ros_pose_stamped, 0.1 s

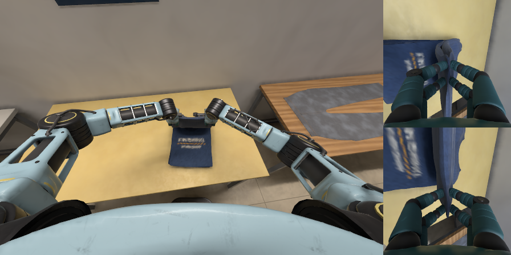R 564 -100 239, 45 -1 -90, 90 0 45, 3, tips 18 -10 128, 19 9 128, -19 9 129, -19 -8 128. L 564 96 237, 44 0 -90, 90 -2 44, 0, tips 19 11 128, 19 -6 127, -19 -8 128, -19 10 129. Base. Head 0 57. Camera 125 0 832, 54 0 -84, 0 -100 0
right_pose: {position: {x: 0.5642, y: -0.0999, z: 0.2385}, orientation: {x: 0.687, y: 0.689, z: 0.160, w: 0.164}}
right_gripper: {position: 0.0027}
right_thumb: {thumb_x: 0.0177, thumb_y: -0.0101, thumb_z: 0.1283}
right_index: {index_x: 0.0186, index_y: 0.0088, index_z: 0.1283}
right_middle: {middle_x: -0.0186, middle_y: 0.0091, middle_z: 0.1288}
right_ring: {ring_x: -0.0186, ring_y: -0.0080, ring_z: 0.1279}
left_pose: {position: {x: 0.5642, y: 0.0962, z: 0.2374}, orientation: {x: 0.696, y: 0.682, z: 0.159, w: 0.158}}
left_gripper: {position: 0.0002}
left_thumb: {thumb_x: 0.0191, thumb_y: 0.0105, thumb_z: 0.1283}
left_index: {index_x: 0.0186, index_y: -0.0059, index_z: 0.1272}
left_middle: {middle_x: -0.0186, middle_y: -0.0084, middle_z: 0.1282}
left_ring: {ring_x: -0.0186, ring_y: 0.0098, ring_z: 0.1288}
base: {forward: 0.0000, left: 0.0000, turn_left: 0.000}
head: {pan: -0.001, tilt: 1.000}

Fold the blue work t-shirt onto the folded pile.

right_pose: {position: {x: 0.5563, y: -0.0998, z: 0.2288}, orientation: {x: 0.692, y: 0.686, z: 0.158, w: 0.158}}
right_gripper: {position: 0.0000}
right_thumb: {thumb_x: 0.0186, thumb_y: 0.0130, thumb_z: 0.1145}
right_index: {index_x: 0.0186, index_y: -0.0247, index_z: 0.1031}
right_middle: {middle_x: -0.0186, middle_y: -0.0270, middle_z: 0.1015}
right_ring: {ring_x: -0.0186, ring_y: 0.0253, ring_z: 0.1022}
left_pose: {position: {x: 0.5564, y: 0.0972, z: 0.2277}, orientation: {x: 0.696, y: 0.682, z: 0.159, w: 0.158}}
left_gripper: {position: 0.0000}
left_thumb: {thumb_x: 0.0184, thumb_y: -0.0131, thumb_z: 0.1144}
left_index: {index_x: 0.0186, index_y: 0.0258, index_z: 0.1025}
left_middle: {middle_x: -0.0186, middle_y: 0.0257, middle_z: 0.1024}
left_ring: {ring_x: -0.0186, ring_y: -0.0262, ring_z: 0.1025}
base: {forward: 0.0000, left: 0.0001, turn_left: 0.000}
head: {pan: -0.003, tilt: 1.000}
